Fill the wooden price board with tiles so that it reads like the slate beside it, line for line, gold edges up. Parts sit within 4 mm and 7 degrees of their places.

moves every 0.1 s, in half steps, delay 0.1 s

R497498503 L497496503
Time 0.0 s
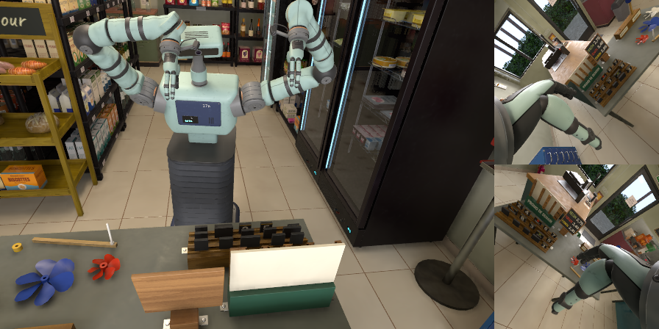C532 R443580483500600500501500400080t513490603i518589604m503590605e369551514 L535566485500600500499500600080t513510603i518411604m503410605e575573543

B503500501
B511500503
B522500506
B533501509
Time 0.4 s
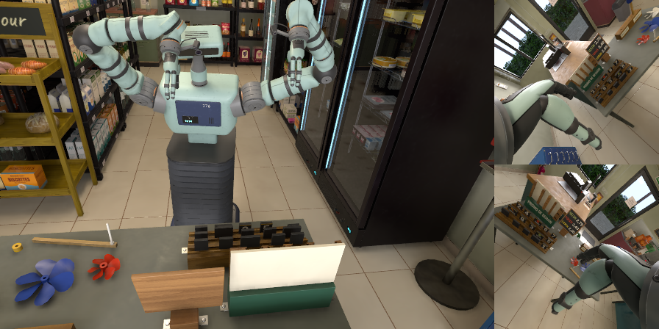C532 R443580482500600500502500400080t513490603i518589604m503590605e369551511 L536565484500600500498500600080t513510603i518411604m503410605e575573542

B543501511
B550501513
B555502515
B559502516
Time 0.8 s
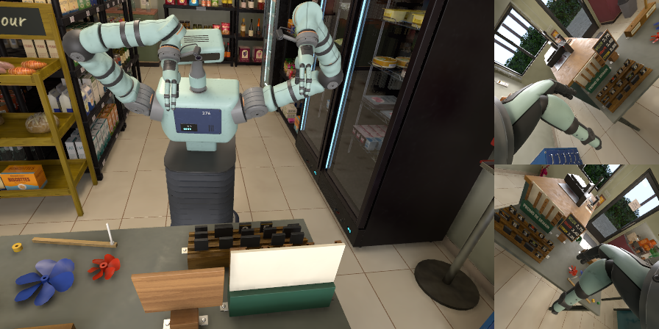C532 R448581459500600500505500400080t513490603i518589604m503590605e372551490 L541566465500600500495500600080t513510603i518411604m503410605e577573528

B560502516
B559502515
B557501515
B552501514
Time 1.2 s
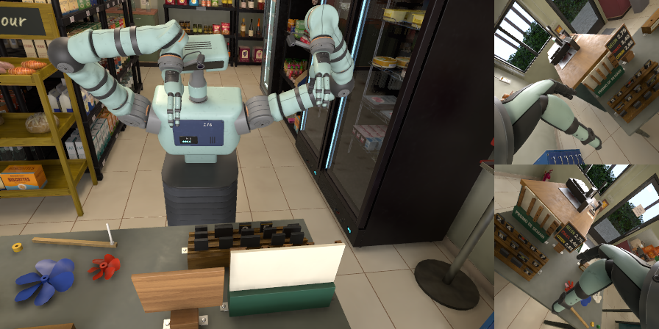C532 R455581433500600500510500401080t513490603i518589604m503590605e378551460 L548566443500600500490500599080t513510603i518411604m503410605e582573508

R496496505 B545501512
B536501509
B526501507
B516500504
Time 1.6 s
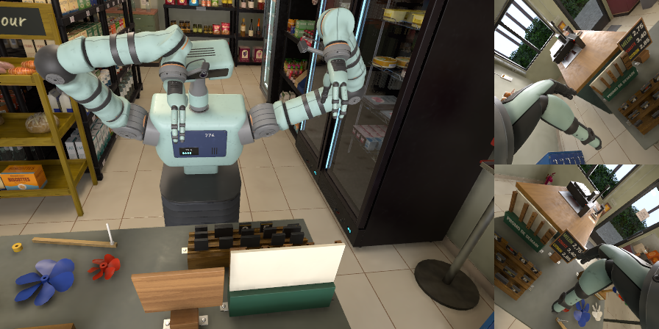C532 R461581414500600501514501401080t513490603i518589604m503590605e384550438 L553566427500600500486500599080t513510603i518411604m503410605e585573493

hold
hold
hold
hold
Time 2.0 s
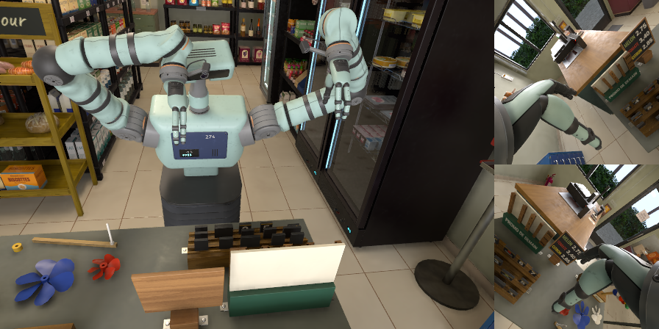C532 R462580413500600500514500401080t513490603i518589604m503590605e385550433 L554566427500600500486500599080t513510603i518411604m503410605e586573490

hold
hold
hold
hold
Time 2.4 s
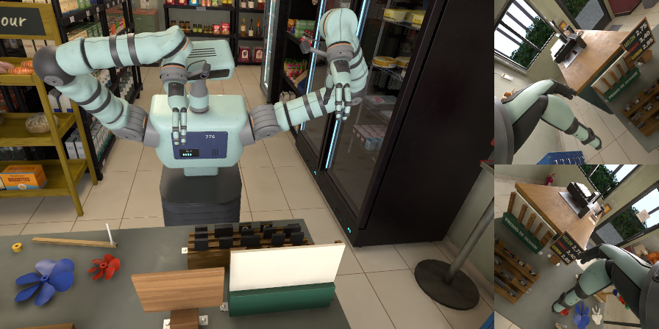C532 R462581412500600500514500401080t513490603i518589604m503590605e385551433 L554566426500600500486500599080t513510603i518411604m503410605e586573489

hold
R497496503 L497498503
R499492502
R497486503e499486507 L498498499e502492507
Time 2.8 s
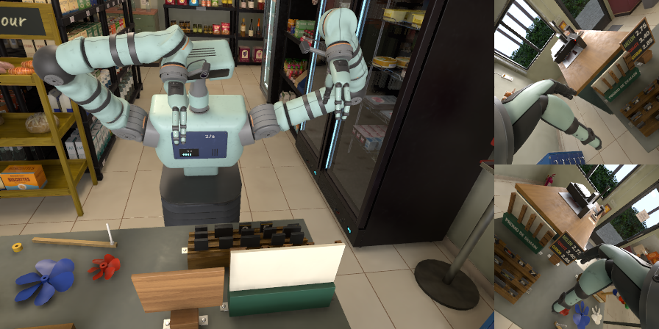C532 R462580413500600500514500401080t513490603i518589604m503590605e385550433 L554566426500600500486500599080t513510603i518411604m503410605e586573489

R496480505e498476509 L497498500e503484512
R497474507e498472509 Le505482517
R496472505e499472507 Le503480518
R497470500e500470510 Le502478520
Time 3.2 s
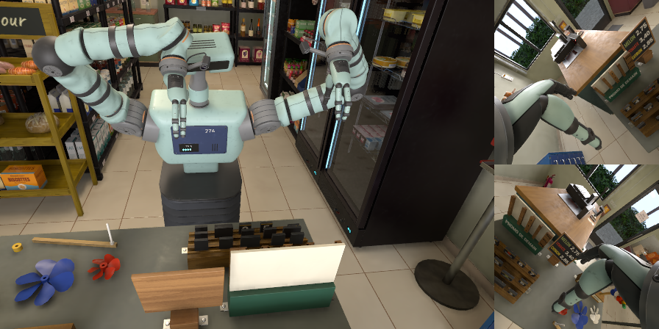C532 R462576413500600500514500401080t513490603i518589604m503590605e385546435 L554566426500600500486500599080t513510603i518411604m503410605e587571492

R497466500498500499500e500466510 Le502474522
R497464500e500462510 Le504470524
R497460503e500458513 Le503466525
R497458503e501458511 Le503466525
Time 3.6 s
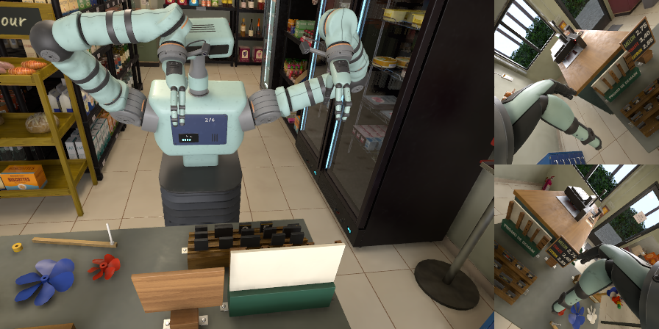C532 R462568413500600500514500401080t513490603i518589604m503590605e384538438 L554566426500600500486500599080t513510603i518411604m503410605e587565497

R496458502e501458511 Le501466524
R497458500e501458511 Le502464522
R498458499e502458510 Le501464521
R497456500e503456512 Le501462521
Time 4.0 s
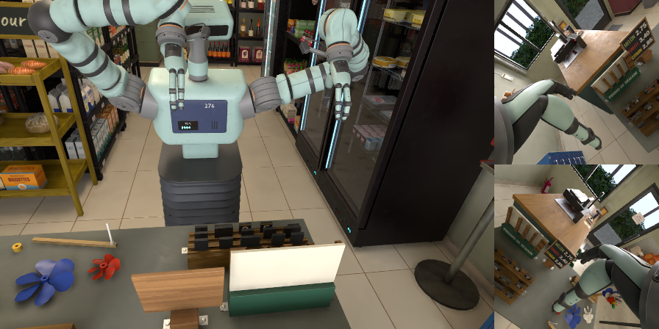C532 R462559413500600500514499401080t513490603i518589604m503590605e384528441 L554566426500600500486500599080t513510603i518411604m503410605e588557503

R497456500500500500500e501458511 Le501462518
R496458502e502458510 Le501462518
R496462502e501460508 Le500462516
R497464500e502460507 L497496503e500462516
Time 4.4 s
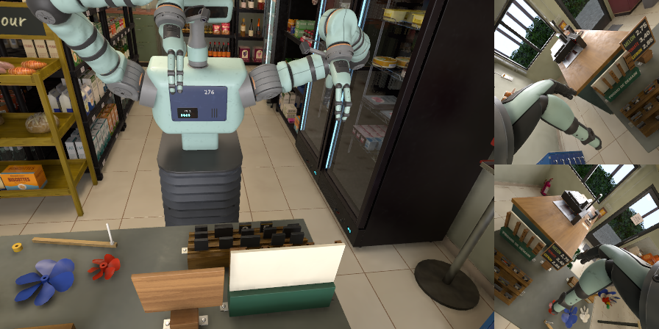C532 R462549413500600500514500401080t513490603i518589604m503590605e385518444 L554566426500600500486500599080t513510603i518411604m503410605e588549508

R497466500e502462507 Le500464513
R499468502e503468505 Le500468510
R499472502e502474504 L496496502e499474507
R497478500e502478504 L496494502e499480504
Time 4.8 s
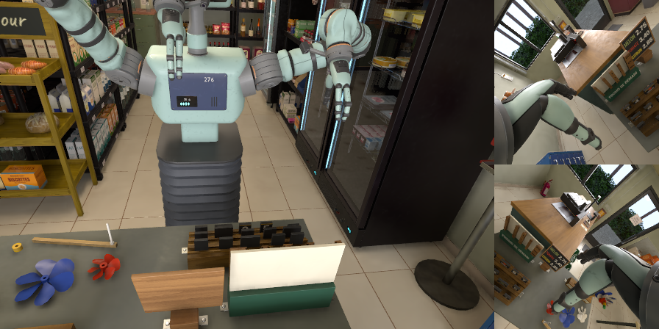C532 R462543413500600500514500401080t513490603i518589604m503590605e385510446 L554566426500600500486500599080t513510603i518411604m503410605e588541511

R496482499e502482504 Le500484503
R497484500500500500500e502488501
Re502492501 L497494503
hold
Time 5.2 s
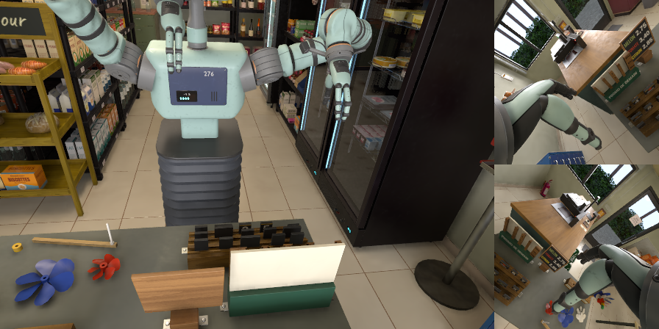C532 R462540412500600500514500401080t513490603i518589604m503590605e385506447 L554566426500600500486500599080t513510603i518411604m503410605e588537512

hold
R496494502 L497498500m500501500
L495510496t500494501i500506501m500506500
L491526492497500500500t500489501i500511501m500512500
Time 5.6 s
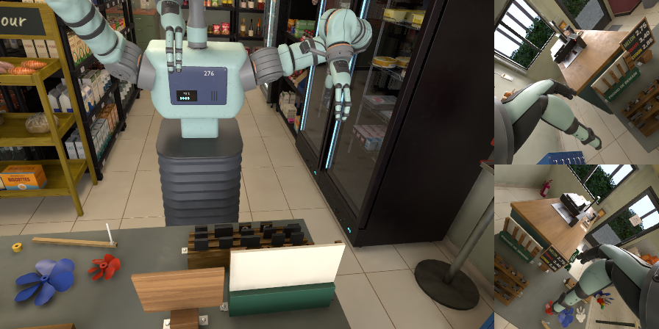C532 R462539412500600500514500401080t513490603i518589604m503590605e385505447 L554567426500600500486500599080t513510603i518411604m503411605e588537512

L487548484496500499500t500489501i500512501m500512500
L483564479494500498500t500488500i500511500m500512500
L482570478493500499500t500488500i500511500m500512500
L483572476493500499500t500488500i500511500m500512500
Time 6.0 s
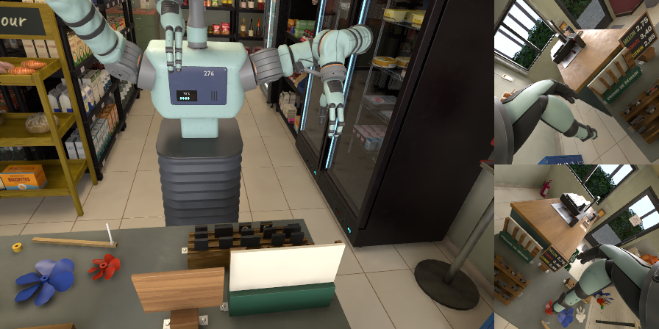C532 R462539412500600500514500401080t513490603i518589604m503590605e385505447 L551580422500600497486503599059t513497605i518425606m504425605e588538509

L483570476491500498500t500487500i500511500m500512500
L485570477491500498500t500489500i500511500m500512500
L483572479493500499500t500490500i500511500m500510500e495506455
L482572478493500499500t500497500i500506500m500505500
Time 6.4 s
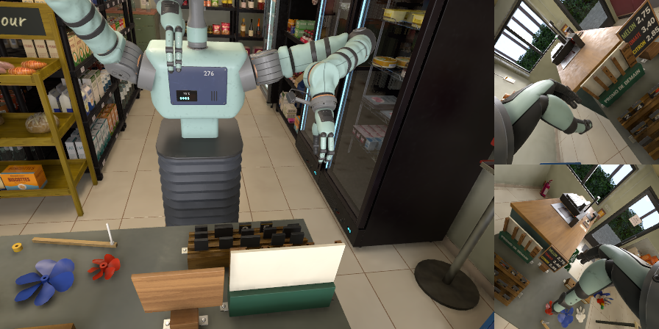C532 R462539412500600500514500401080t513490603i518589604m503590605e385505447 L548597416501600492486508599031t513483605i518439606m504439605e589539502

L483570476493500499500t500497500i500504500m500503500
L483570476493500499500t500498499i500503499
L483572476493500499500t501489497i500509497m500505498
L485572477491500498500t500498500i500502500m500501500
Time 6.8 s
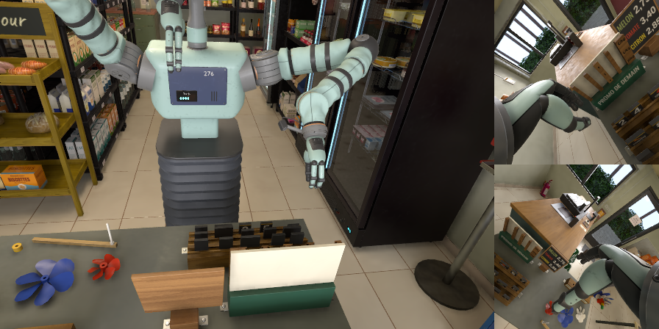C532 R462539412500600500514500401080t513490603i518589604m503590605e385505447 L545614410501599487486513598022t513479604i518445605m504444605e588543491

L485570477t501492498i500505499m500503499
L487568482494500498500t499503501i500495501m500498501e490540451
L488568486494500498500e491542457
Re500502497 L492566491496500499500e492546465
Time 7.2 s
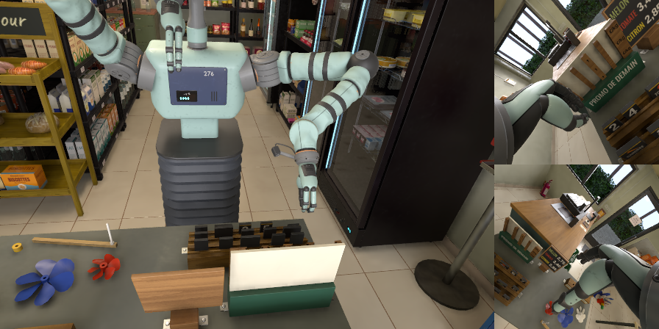C532 R462539412500600500514500401080t513490603i518589604m503590605e385505447 L542630405502598483486517597014t513474603i518448605m504446605e586552479

L495556496496500499500e495544478
L497542500e494530482
L499524502e496516489
L499508502
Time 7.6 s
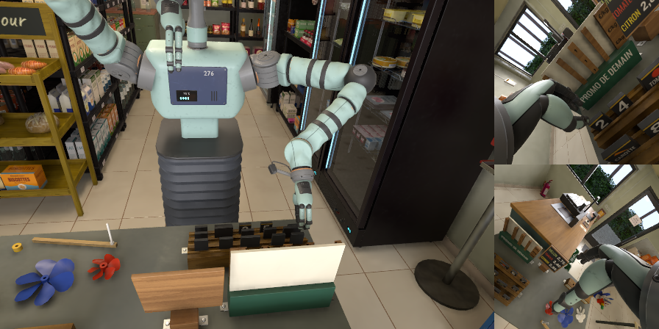C532 R462539412500600500514500401080t513490603i518589604m503590605e385505447 L541642403503598481486520597020t513477604i518444605m504444605e584560474

hold
hold
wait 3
L497492503
hold
